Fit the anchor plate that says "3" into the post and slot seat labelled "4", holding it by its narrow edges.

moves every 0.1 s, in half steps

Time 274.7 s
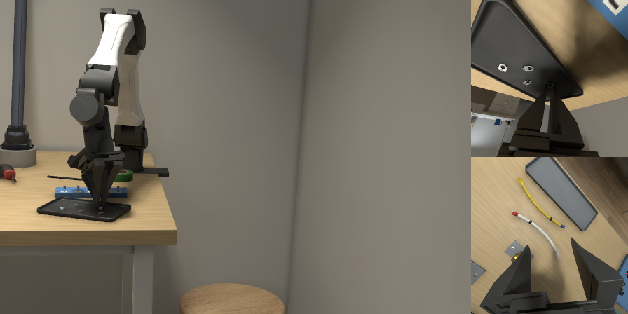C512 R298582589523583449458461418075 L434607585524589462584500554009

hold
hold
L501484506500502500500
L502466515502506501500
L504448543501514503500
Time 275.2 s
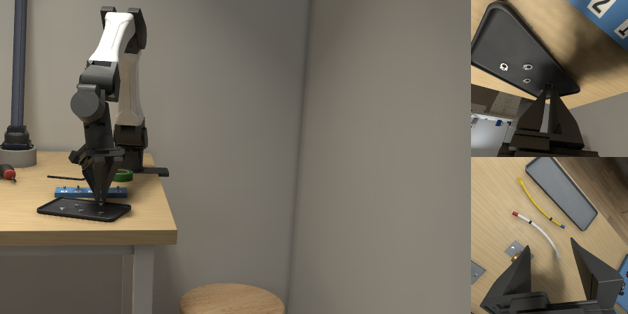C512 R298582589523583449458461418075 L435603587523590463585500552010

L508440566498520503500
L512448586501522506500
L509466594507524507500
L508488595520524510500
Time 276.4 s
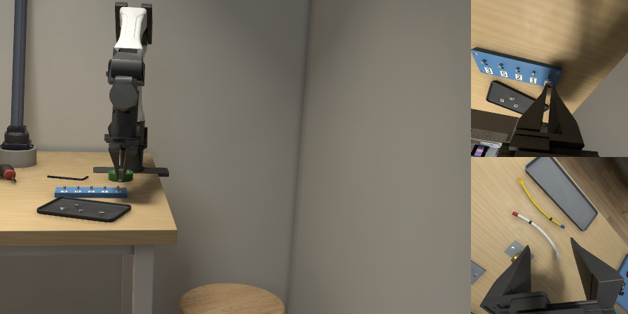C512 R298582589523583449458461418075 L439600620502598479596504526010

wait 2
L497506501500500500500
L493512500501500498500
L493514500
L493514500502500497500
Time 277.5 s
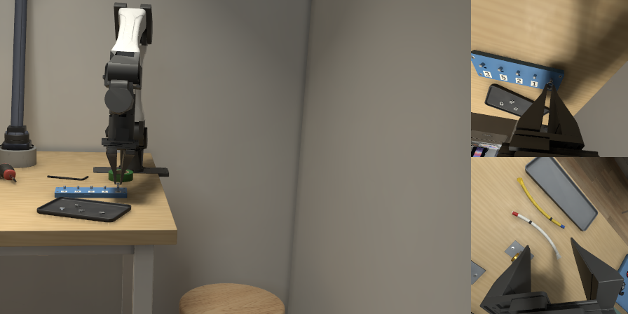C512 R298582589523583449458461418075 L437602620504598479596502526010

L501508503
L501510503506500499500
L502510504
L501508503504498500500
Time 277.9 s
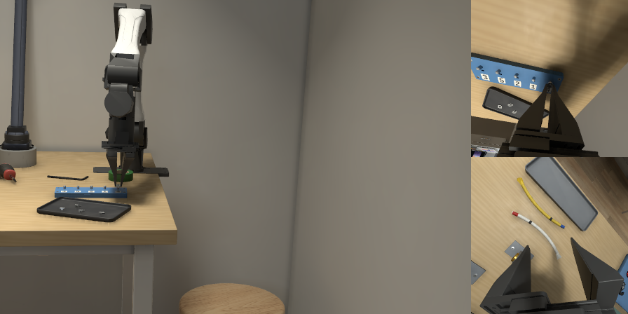C512 R298582589523583449458461418075 L438604620504598482596501526010

hold
L501504503503500499500
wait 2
L499506502500500500500
L497508501498500499500
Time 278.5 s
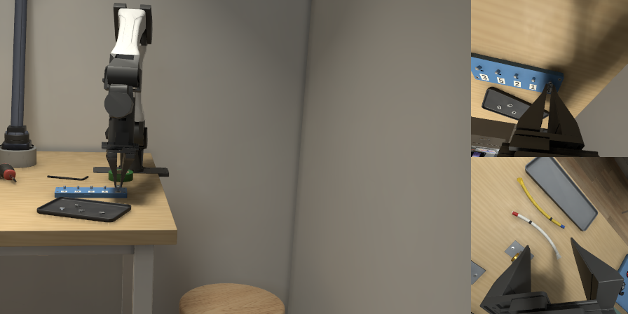C512 R298582589523583449458461418075 L437604620504598482596501526010

L500508500496500500500
L498506499494502498500
hold
hold
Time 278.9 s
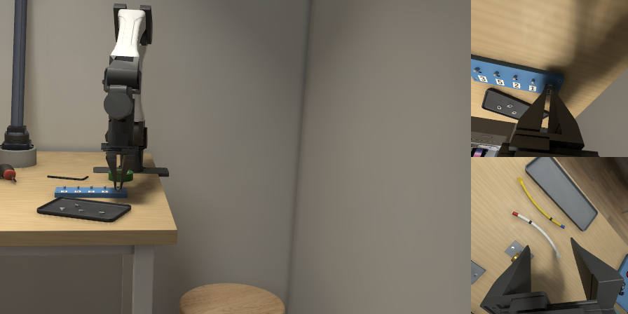C512 R298582589523583449458461418075 L437605620505598479597501526010

L498502499499500502509
hold
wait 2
L502500501
L502492501
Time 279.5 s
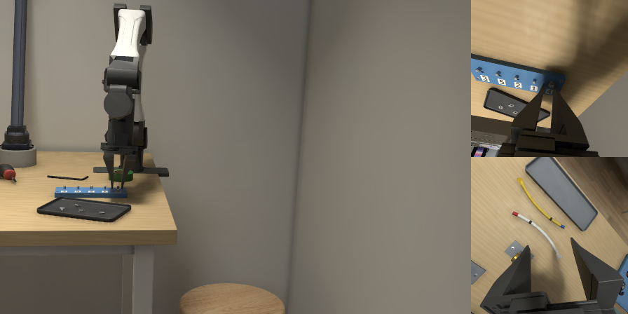C512 R298582589523583449458461418075 L437605620503598479597502526018

L502480501499500497510
L502458501
L502438501498500499514
L500422504
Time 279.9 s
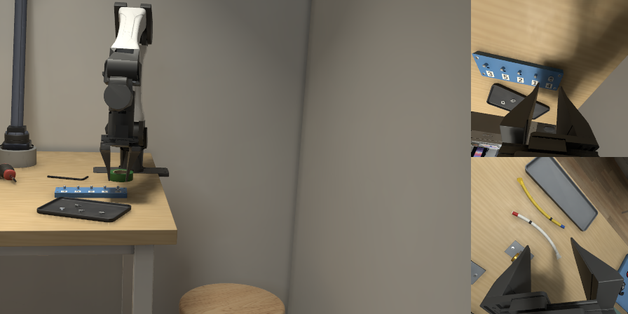C512 R298582589523583449458461418075 L437599621504598479597502526037

L499418513500502500508
L499426516
L498442515
L498466511
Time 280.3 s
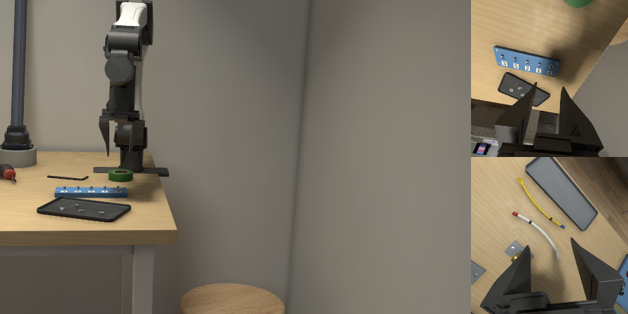C512 R298582589523583449458461418075 L437586623504598479597501525045

hold
hold
hold
hold
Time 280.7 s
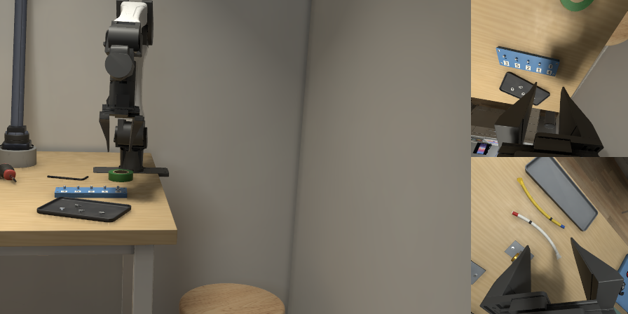C512 R298582589523583449458461418075 L437584624504598480597501525045

hold
hold
hold
hold
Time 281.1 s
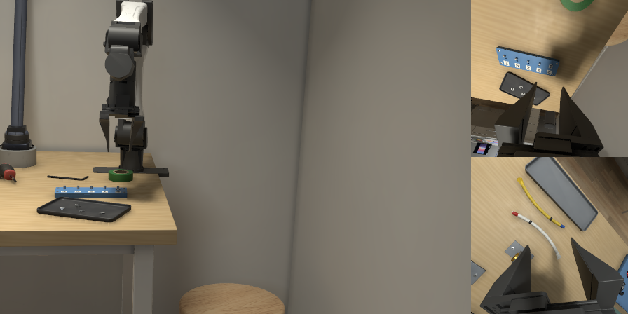C512 R298582589523583449458461418075 L437584624504598480597501525045

hold
hold
hold
hold
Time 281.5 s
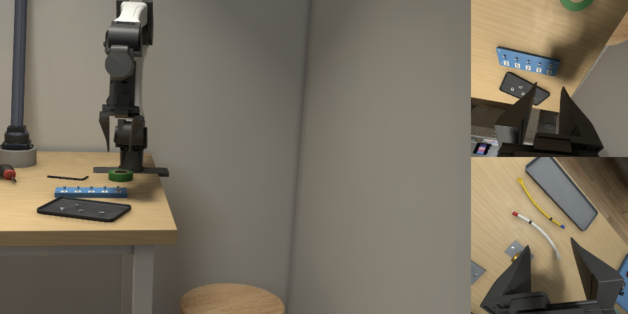C512 R298582589523583449458461418075 L437584624504598480597501525045

done
